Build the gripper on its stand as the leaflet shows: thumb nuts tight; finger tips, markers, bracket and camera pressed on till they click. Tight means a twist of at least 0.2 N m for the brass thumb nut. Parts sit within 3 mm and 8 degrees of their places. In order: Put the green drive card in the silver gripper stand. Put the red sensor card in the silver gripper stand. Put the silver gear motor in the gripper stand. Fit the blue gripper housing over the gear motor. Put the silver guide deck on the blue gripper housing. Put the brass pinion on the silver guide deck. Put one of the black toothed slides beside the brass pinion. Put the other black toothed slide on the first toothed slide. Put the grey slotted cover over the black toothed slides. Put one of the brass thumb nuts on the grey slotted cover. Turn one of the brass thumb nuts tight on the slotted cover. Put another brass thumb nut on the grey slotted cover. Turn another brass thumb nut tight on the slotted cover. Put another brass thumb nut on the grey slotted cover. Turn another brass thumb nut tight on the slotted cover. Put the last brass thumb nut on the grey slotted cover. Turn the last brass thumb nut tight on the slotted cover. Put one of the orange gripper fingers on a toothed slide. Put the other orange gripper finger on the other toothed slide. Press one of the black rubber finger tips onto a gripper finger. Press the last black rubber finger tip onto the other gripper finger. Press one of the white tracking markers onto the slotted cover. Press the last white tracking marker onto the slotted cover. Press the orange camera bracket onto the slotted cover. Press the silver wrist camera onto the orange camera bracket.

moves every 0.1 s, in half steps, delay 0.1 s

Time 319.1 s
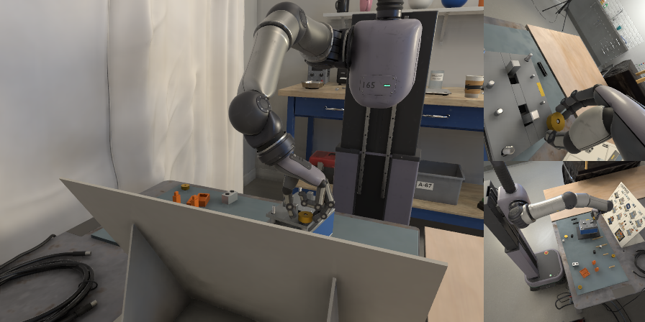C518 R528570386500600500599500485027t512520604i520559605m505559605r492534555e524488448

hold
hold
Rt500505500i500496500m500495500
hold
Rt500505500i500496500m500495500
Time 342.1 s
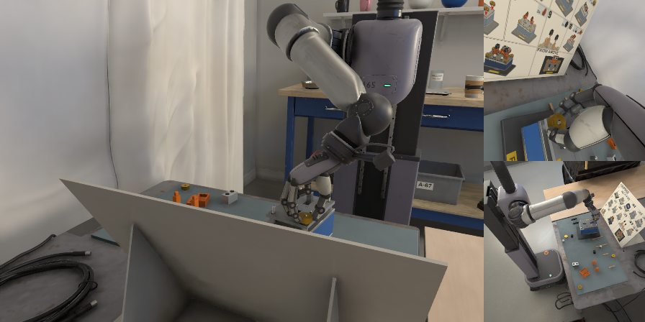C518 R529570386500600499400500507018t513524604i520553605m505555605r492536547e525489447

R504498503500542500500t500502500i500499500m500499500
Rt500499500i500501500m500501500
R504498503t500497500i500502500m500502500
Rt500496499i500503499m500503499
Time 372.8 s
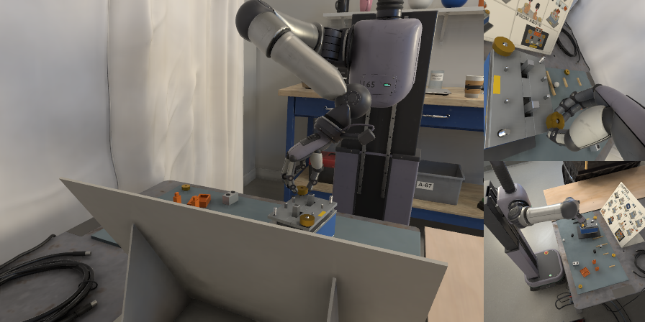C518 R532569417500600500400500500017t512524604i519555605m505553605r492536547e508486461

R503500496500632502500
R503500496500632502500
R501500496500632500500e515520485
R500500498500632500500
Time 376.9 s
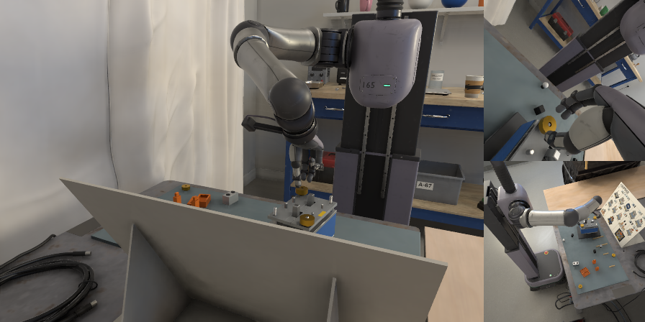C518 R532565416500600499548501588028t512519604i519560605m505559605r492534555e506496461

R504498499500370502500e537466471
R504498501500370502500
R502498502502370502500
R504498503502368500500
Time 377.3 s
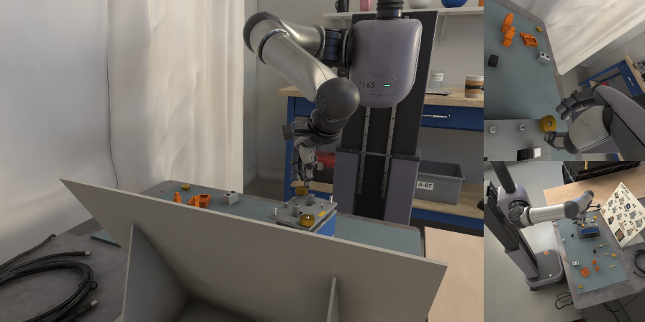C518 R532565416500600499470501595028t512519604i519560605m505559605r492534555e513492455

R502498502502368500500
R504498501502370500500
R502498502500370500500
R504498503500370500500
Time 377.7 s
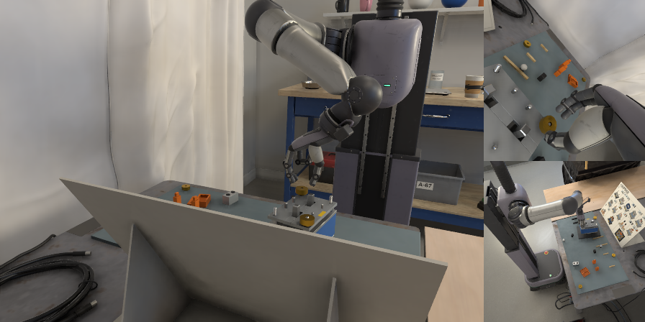C518 R532565416500600500410500545028t512519604i519560605m505559605r492534555e513485457

R502498502500370500500
R504498503500370502500
R504498503500370500500e449478577
R504498503500370500500
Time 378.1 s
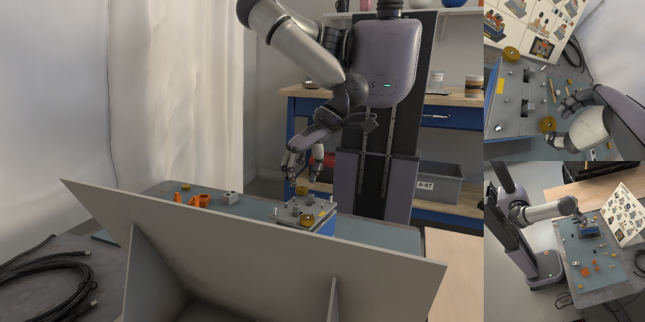C518 R532565416500600500406500467028t512519604i519560605m505559605r492534555e508478465

R502500502500370500500
R500500502500368502500
R500498500500368502500e474482578
R502498500500368500500
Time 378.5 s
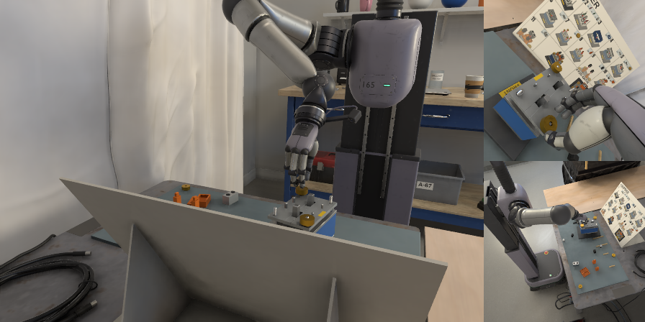C518 R532565417500600500458500409028t512519604i519560605m505559605r492534555e499475481

R500498498500370500500
R499496496498370500500
R497494495498370500500
R496494497500370500500
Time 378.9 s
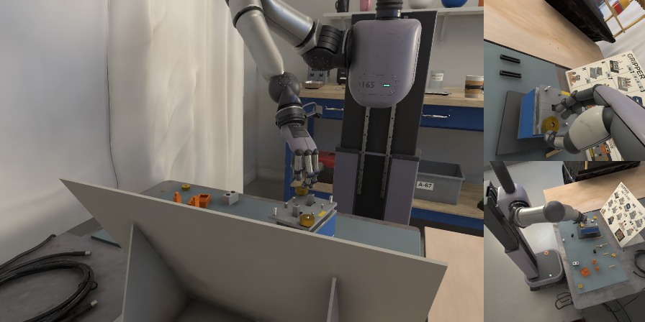C518 R532565417499600500536500407028t512519604i519560605m505559605r492534555e503466483

R498496500502370500500
R500498502504370501500e545522421
R502500502504370501500
R504500501504370501500
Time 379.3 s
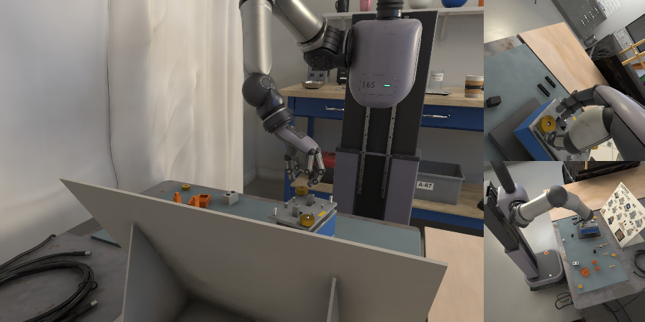C518 R531565416499600499592500460028t512519604i519560605m505559605r492534555e513463469

R504498501502370500500e543544429
R504498501502370500500
R504500501502370500500
R504508501502370500500
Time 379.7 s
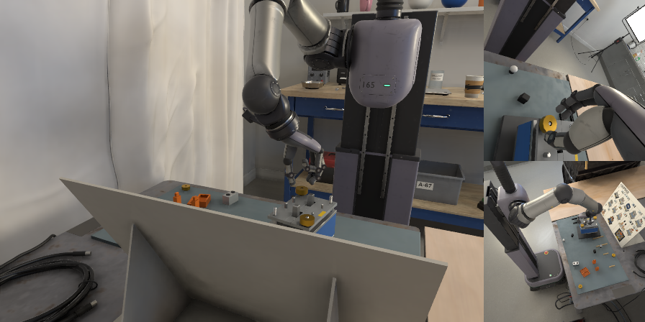C518 R531565416500600499592501538028t512519604i519560605m505559605r492534555e521470457

R504518501502374500500
R504524499502392500500e531532470
R504524499502416502500e510530482
R502516500500450502500
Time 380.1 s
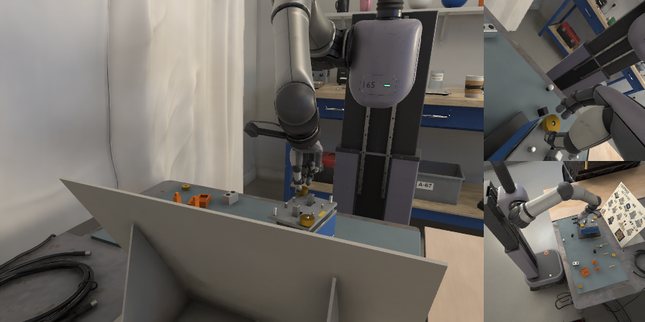C518 R532567416500600500540500591028t512519604i519560605m505559605r492534555e528476449

hold
hold
hold
hold
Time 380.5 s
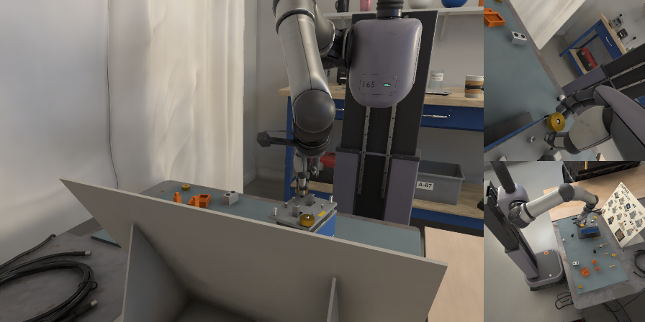C518 R532570416500600500519500598028t512519604i519560605m505559605r492534555e528478448

Rt500505500i500495500m500495500
hold
Ri500495500m500495500
Rt500504500i500497500m500499500
R502500500t501504499i500497499m500498499
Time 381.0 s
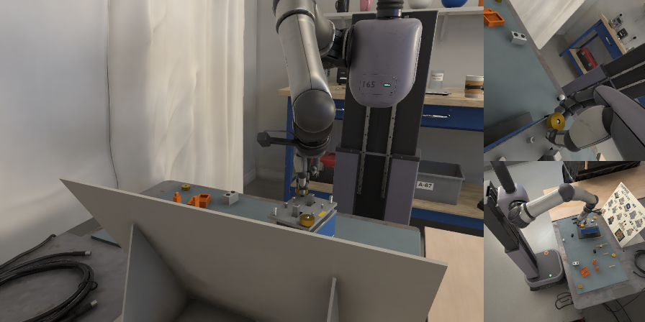C518 R532570416500600500520500598021t512522605i520556606m505555605r492534555e528478448

Rt501510497i500495498m500495498r500500498
Rt502516495i499492497m499492497
Rt502516495i499491498r500500497
R502498500500512500500i499491498m499492497
R502498500500532500500r500500498
R500498502500564500500r500500498
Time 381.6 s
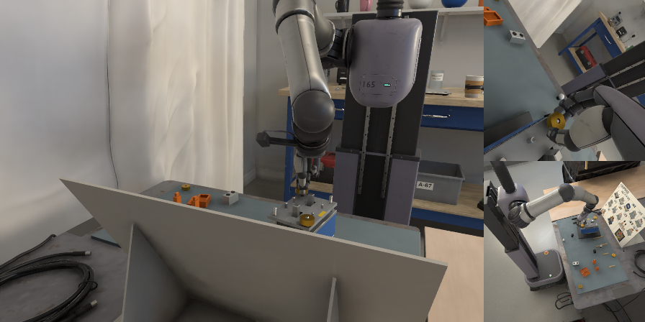C518 R532570416500600500523500597018t512524604i520555605m505554605r492534552e528479448

R500498502500594500500t502516495r500500498
R500498502500618500500
R500498502498628500500t503516495r500500498
R500498502498632500500
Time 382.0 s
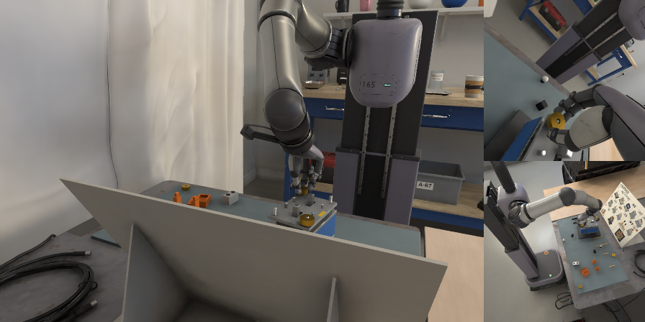C518 R532570416499600500572501569017t511524604i521555605m504554605r492534550e521479452

R502498502498632498500
R502498502500632498500i498491497r500501498e453462568
R502498502500632498500
R502498502500632500500
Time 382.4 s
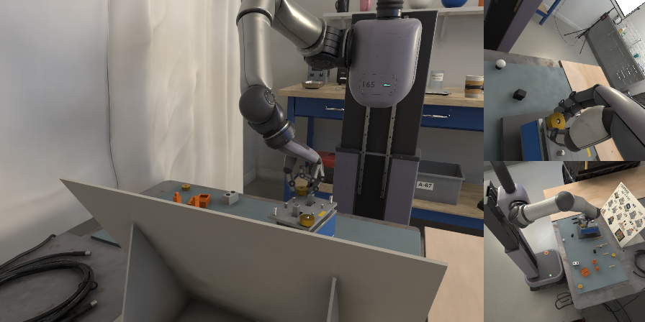C518 R532570416500600500600500497017t511524604i520554605m504554605r492535548e511473463

R504498503498632500500
R504498503498632500500
R504498503500632500500
R504498503500630500500
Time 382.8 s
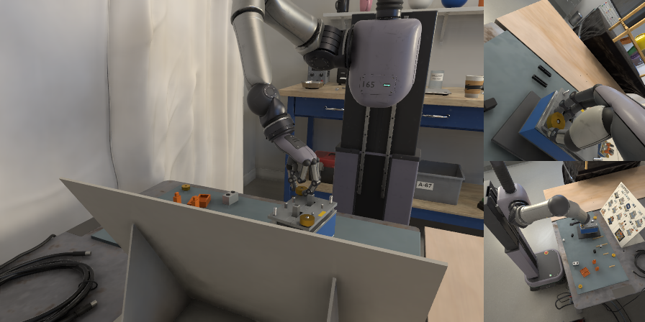C518 R532570416500600499567500425017t512524604i520554605m504553605r492535547e505468476

R504500503500630500500e454550546
R504500503500630500500
R504498503500630500500t504516495m501494498r500501499
R504498501500630500500
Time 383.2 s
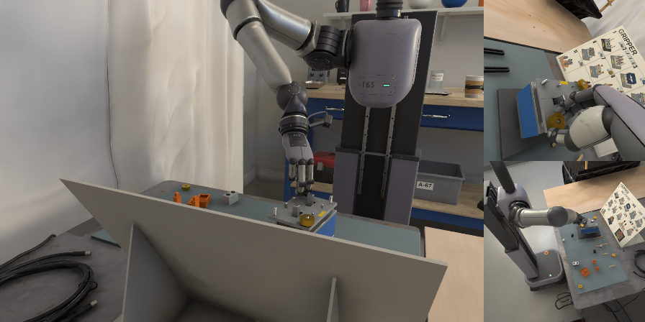C518 R532570417500600500493500400017t511524604i520555605m504554605r492535547e499474483

R504498501498632502500e528532424
R506498499498632502500
R506500499498630502500
R505500497500630502500
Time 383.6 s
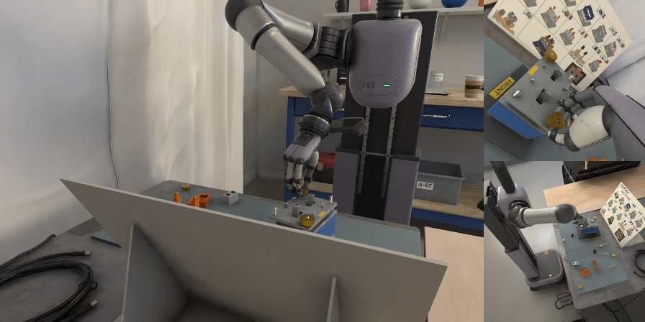C518 R532570417500600500424500436018t512524604i520555605m506554605r492536546e502480472

R505498497500630502500
R505498497500630500500e538542444
R505498497500632500500
R503500496500632500500
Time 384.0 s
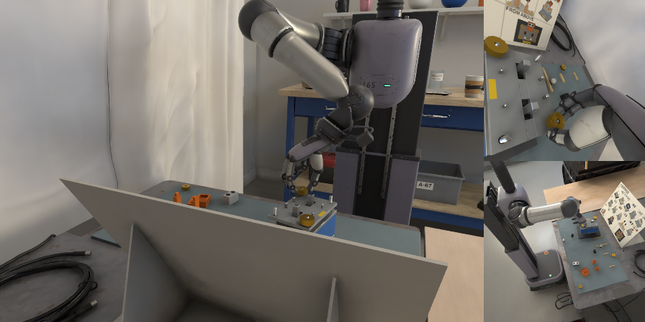C518 R532570417500600500400500509018t512524604i520554605m506553605r492536546e510485460

R503500496500632500500
R502498498498630502500
R500498498498630502500
R500500498498630500500
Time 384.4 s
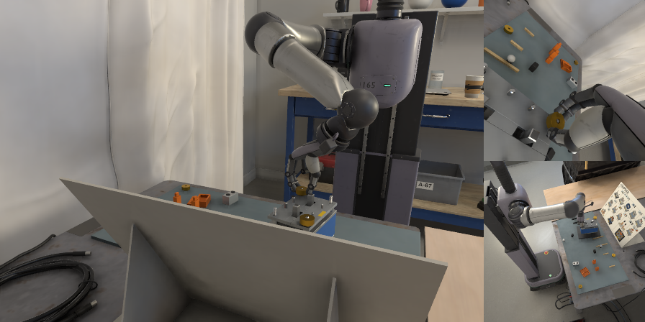C518 R532570416500600500437500578018t512524604i520554605m506554605r492536546e513493455

R500500498500632500500
R500500500500632500500
R500498500498632500500
R498500500498632500500
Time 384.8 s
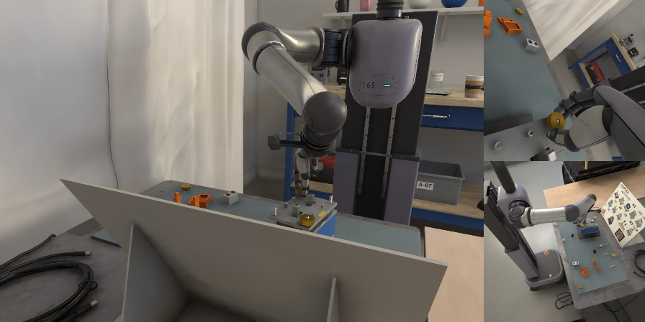C518 R532570416499600500512500599018t512524604i520554605m506553605r492536546e512498456

R500500502498632500500e445514560
R500500502498632500500
R500500502498632500500t505517495
R500500502498632500500
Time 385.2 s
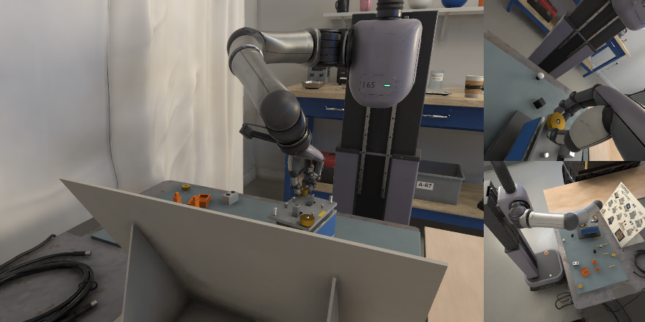C518 R532570416499600500579501561018t511524604i520554605m506553605r492536546e503500465

R499500504498632500500
R499498504498620498500
R501498504498600498500
R502500502498568498500t502509498i499496499m500497499
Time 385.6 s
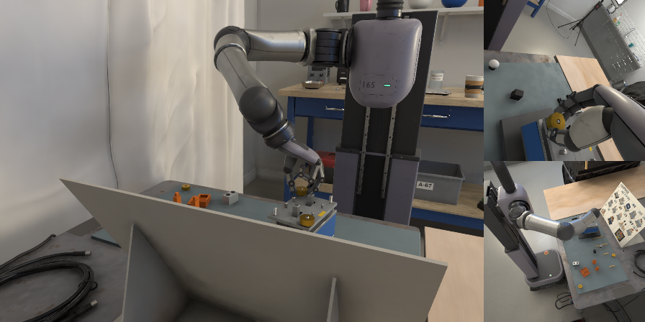C518 R532570416499600500599501489018t512524604i520554605m506554605r492536546e494498481

R504500503498536500500t500499500i500499500m500499500
Rt500498500i500501500m500501500
Rt501497500i500503500m500502500
Rt501497500i500504500m500503500
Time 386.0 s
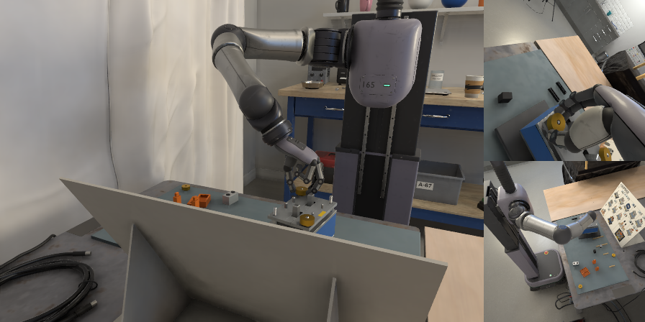C518 R532570416500600500594500467021t510521604i520555605m506555605r492536546e492497487

Ri500503500
R500498500m500502500
Rm500502500r500499502
Rt501500500r500498505
Ri500501500r500497506
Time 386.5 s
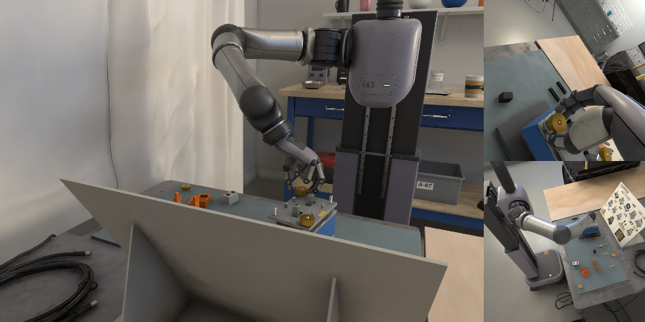C518 R532570417500600500595500467027t511519604i520559605m506558605r492536547e492497487

Rr500498505
Rr500500504
Rr500501503
hold
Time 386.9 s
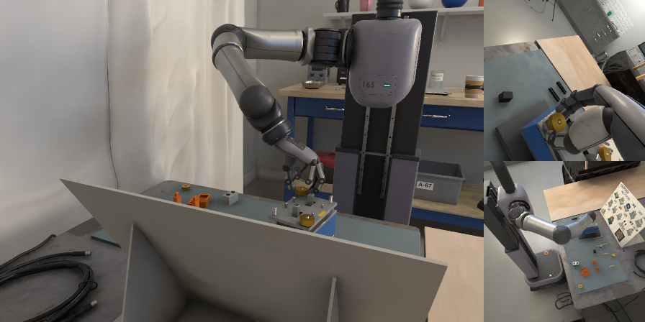C518 R532570417500600500595500467028t512519604i520559605m506559605r492533553e492497487

hold
R502490500500478500500r500500501
R502480500500452500500
R502472498502418500500
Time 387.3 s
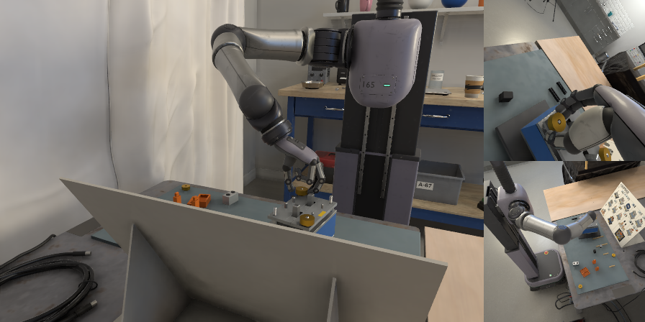C518 R531570417500600499596500470028t512519604i520559605m506559605r492534555e492497487

R504472499502394502500
R504480499502378500500
R504490499500370500500
R504494499500368500500
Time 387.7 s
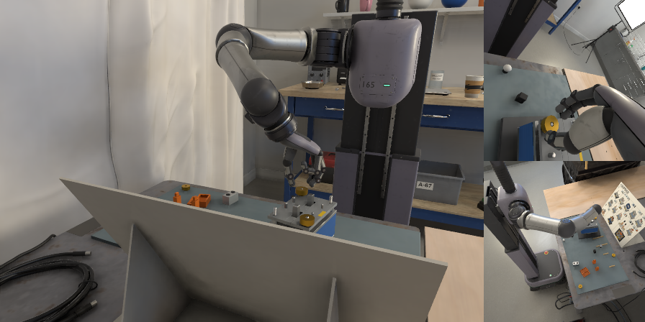C518 R531566417499600500596501527028t512519604i520559605m506559605r492534555e497497475

R504498499502368500500
R502498498502368502500e554502434
R502500500502368502500
R504498501502370502500e543480458
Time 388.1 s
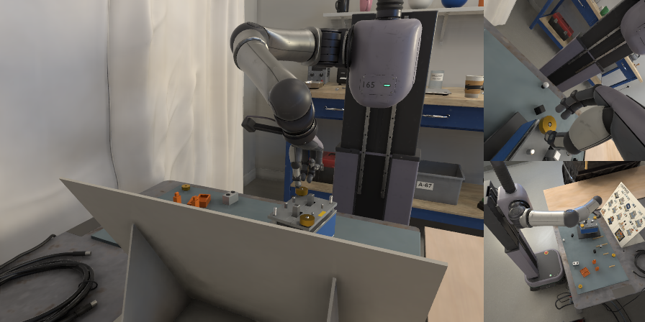C518 R532565416500600499547501588028t512519604i520559605m506559605r492534555e506497461

R504498501502370502500e539462467
R504498501502368502500
R504498501502368502500
R502498502500368500500
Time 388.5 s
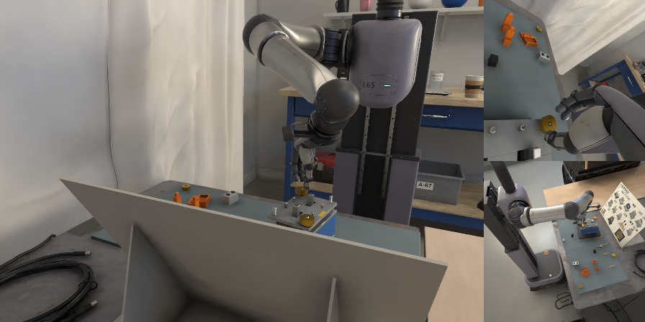C518 R532565416500600500470500595028t512519604i520559605m506559605r492534555e513493455

R502498502500370500500
R502498502502370500500
R504498501502370500500
R504498501502370500500
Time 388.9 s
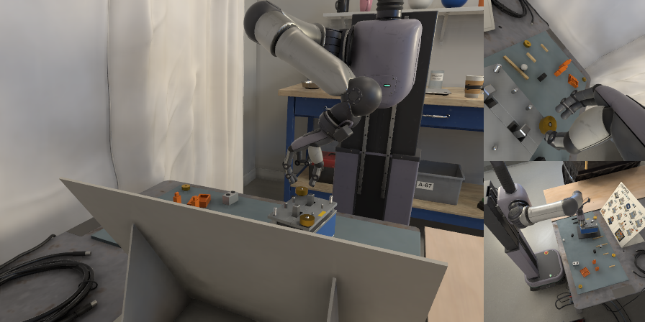C518 R532565416500600499410500545028t512519604i520559605m506559605r492534555e513486457

R502498502500370500500
R502498502500370500500
R502498502500370500500e447478579
R504498503500370500500
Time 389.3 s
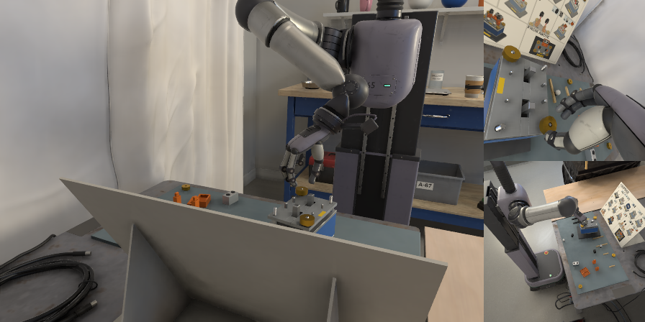C518 R532565416500600500406500467028t512519604i520559605m506559605r492534555e507479465

R502498502500370500500
R502498502500368500500
R502498502500368500500
R502498500500368500500
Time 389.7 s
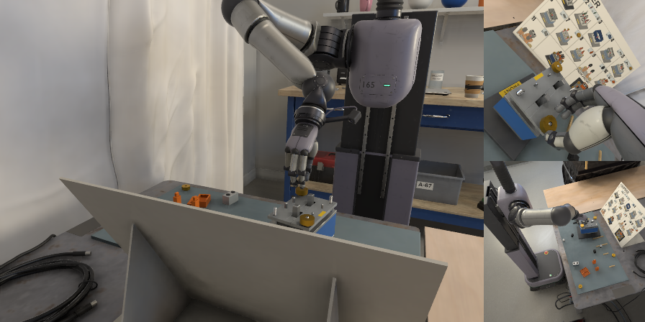C518 R532565417500600501458501409028t512519604i520559605m506559605r492534555e499476481

R500498498498370500500
R499496496498370500500
R497494495498370500500
R497494495500370500500
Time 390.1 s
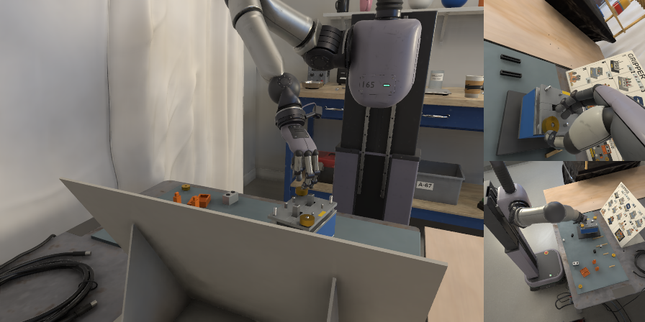C518 R532566417499600500536500407028t512519604i520559605m506559605r492534555e503466483

R498496500502370500500
R500498502504370501500e547520422
R500500502504370501500
R502500500502370500500e542542427
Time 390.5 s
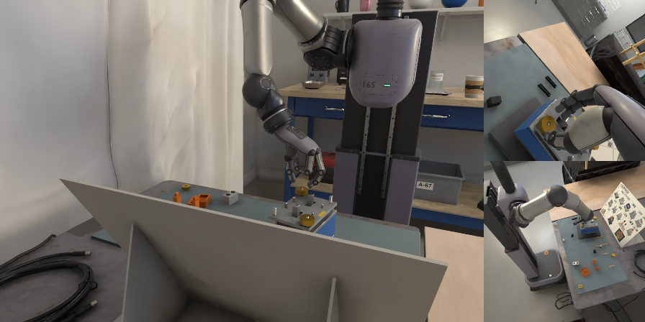C518 R532565416499600499592500461028t512519604i520559605m506559605r492534555e514463469

R504500501502370500500
R506498501502370500500
R504498501502370500500
R504508501502370500500
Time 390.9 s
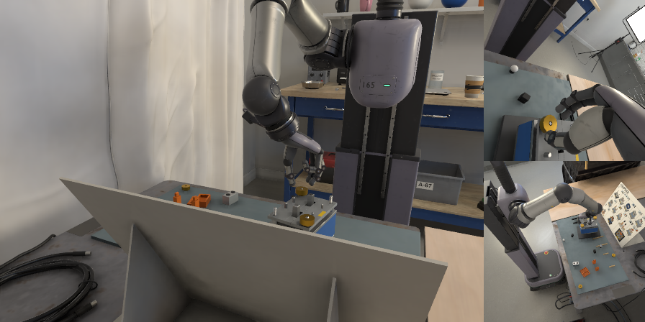C518 R531565416499600499592501539028t512519604i520559605m506559605r492534555e521470457

R504518501502374500500e543536458
R504524501502392500500e524536470
R504524499502418502500e505532485
R502516500500450502500
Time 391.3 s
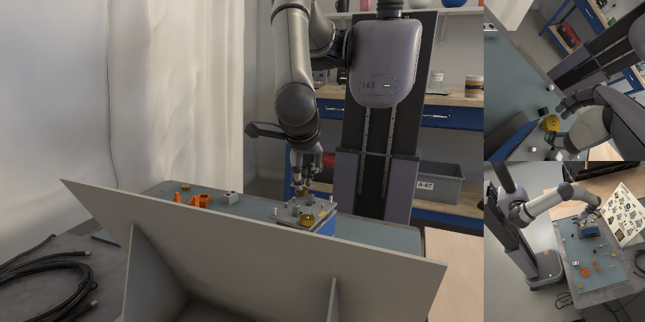C518 R532568416500600500540500592028t512519604i520559605m506559605r492534555e528477449

hold
hold
R502500500
hold
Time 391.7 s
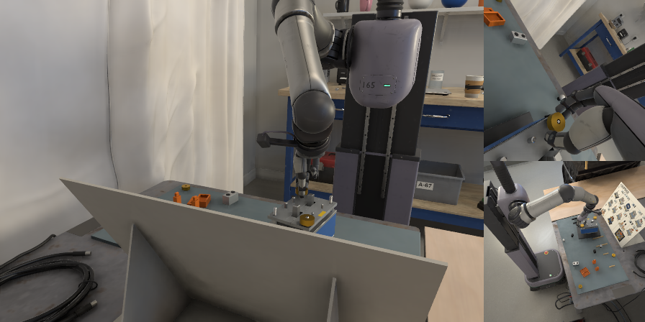C518 R532570416500600500519500598028t512519604i520559605m506559605r492534555e528479449

Rt500504500i500496500m500495500
Rt500505500i500495500
Rm500495500
Rt500504500i500495500m500499500
Ri499498500m500497499
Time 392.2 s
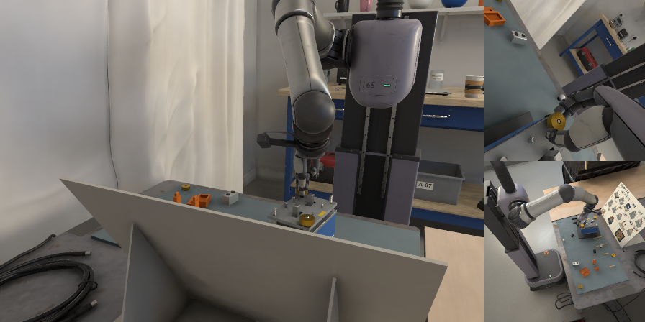C518 R532570416500600500519500598021t512523604i520556605m506556606r492534555e528479449

Rt501509498i499495499m499494498r500500498
Rt502515495i499493497m499491496
Rt502516494i499492497r500500497
R502498500500504500500t502517494i499490497m500490496
R502498500500522500500t502516495m500491497r500500498
R502498500500548500500r500500498
R500498502500580500500r500500498
